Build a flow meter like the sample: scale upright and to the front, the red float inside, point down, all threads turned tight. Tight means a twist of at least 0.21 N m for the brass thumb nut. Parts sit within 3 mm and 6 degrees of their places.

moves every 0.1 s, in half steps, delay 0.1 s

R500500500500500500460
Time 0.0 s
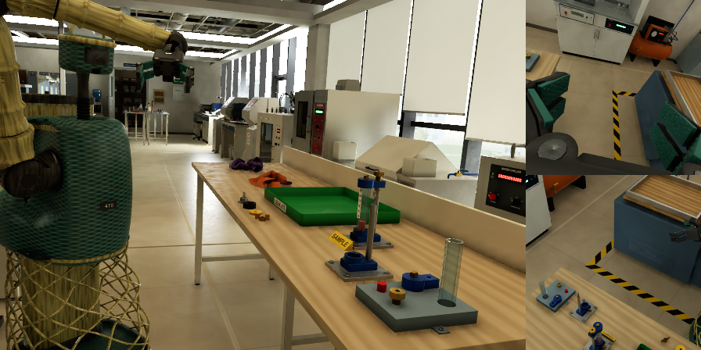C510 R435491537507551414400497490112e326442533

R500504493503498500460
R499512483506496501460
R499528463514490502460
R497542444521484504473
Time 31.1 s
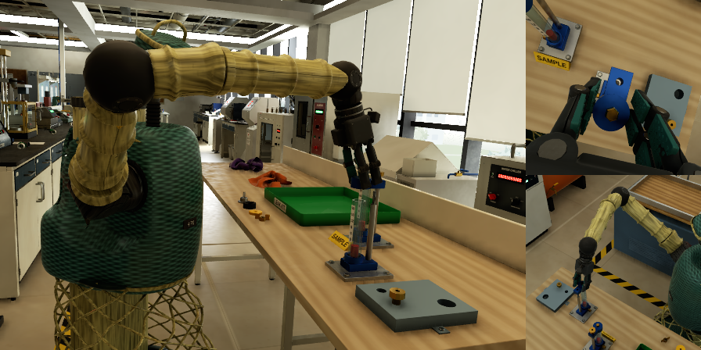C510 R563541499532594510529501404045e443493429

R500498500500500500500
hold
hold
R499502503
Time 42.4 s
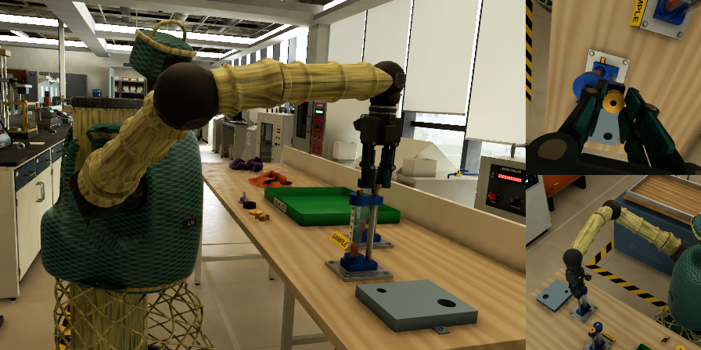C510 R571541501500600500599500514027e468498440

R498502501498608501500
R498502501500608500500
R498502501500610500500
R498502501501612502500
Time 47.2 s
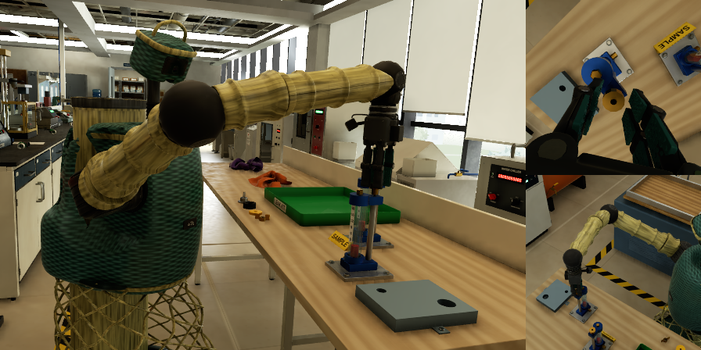C510 R571541501500600500544500590039e472509437

R501502502498406501500
R498500501498436501500
R499500503500470500461
R498500501500502500500
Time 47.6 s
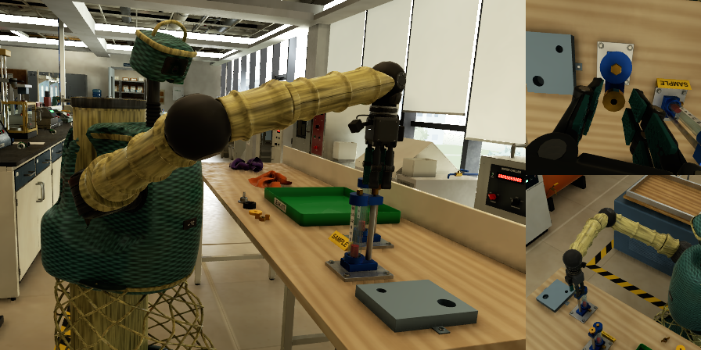C510 R571541501500600500490500600039e474512437

R500500500500534500500
R500500500500570500500
R500500500500596500500
R498500501500606500500
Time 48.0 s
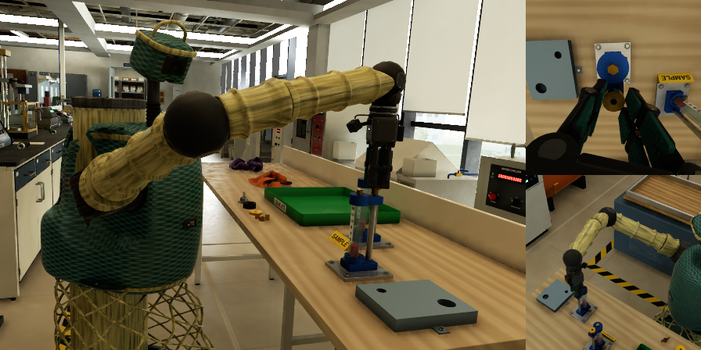C510 R571541501500600500513500599028e473510437

R498500501500606500500
R498500501500606500500
R498500501500606500500e488474508
R498500501500606500500
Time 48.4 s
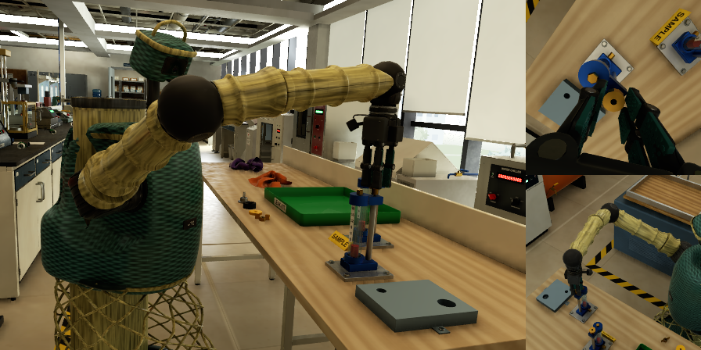C510 R571541501500600500580500561028e470503439

R498500501500606500500
R498500501500606500500
R498500501500606500500
R498500501500606500500
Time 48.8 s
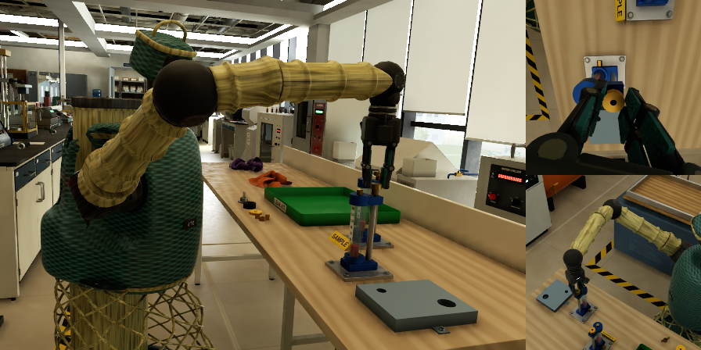C510 R571542501500600500599500486027e467497441

R498500501500608500500
R498500501500608500500
R498500501501606502500
R497500502499606503500
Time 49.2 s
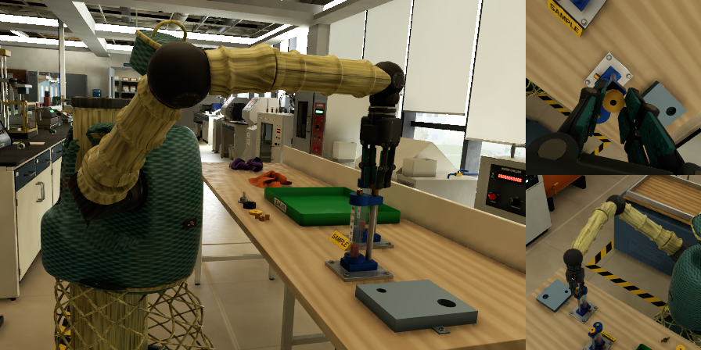C510 R571542501501600500559500419027e464489445

R498500504498606501500
R498500504498606501500
R498500504500606500500
R498500504500606500500
